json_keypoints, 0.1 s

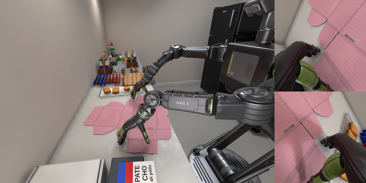R 609 -225 860, -13 -24 -96, 99 -4 -13, 96, tips 15 -12 123, 21 106 124, 4 106 125, -13 107 122, -28 104 102. L 683 188 862, -4 25 -97, -94 33 12, 96, tips 15 12 123, 21 -106 124, 4 -106 125, -13 -107 122, -28 -104 102. Base. Camera 688 616 1312, -6 -90 -44, -99 9 -5
{"right": {"points": [624.5, -196.4, 975.2, 551.3, -222.4, 866.9, 666.3, -227.0, 852.4], "thumb": [14.9, -12.0, 123.1], "index": [20.8, 105.7, 124.2], "middle": [3.8, 106.1, 125.3], "ring": [-12.5, 106.7, 121.6], "little": [-28.2, 104.4, 102.2]}, "left": {"points": [688.0, 158.7, 977.9, 629.1, 207.2, 868.6, 737.8, 169.1, 854.7], "thumb": [15.1, 12.0, 123.1], "index": [21.1, -105.7, 124.2], "middle": [4.0, -106.2, 125.3], "ring": [-12.5, -106.9, 121.6], "little": [-28.1, -104.4, 102.2]}, "base": [0.0, 0.0, 0.000]}

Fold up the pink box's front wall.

{"right": {"points": [623.0, -195.9, 968.4, 549.6, -221.8, 860.2, 664.6, -226.3, 845.5], "index": [21.1, 105.6, 124.2], "middle": [3.9, 106.3, 125.3]}, "left": {"points": [687.6, 158.6, 973.0, 628.9, 207.0, 863.6, 737.6, 168.9, 849.9]}, "base": [0.0, 0.1, 0.000]}
